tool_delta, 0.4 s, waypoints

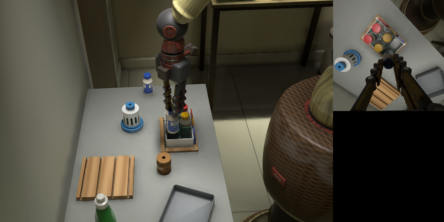R 5 748 866, 0 100 0, 73 0 -68, 25. Base. Camera 914, -1 66 75, 100 2 0

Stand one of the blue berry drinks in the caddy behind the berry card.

R500499535500501500495 B500500500
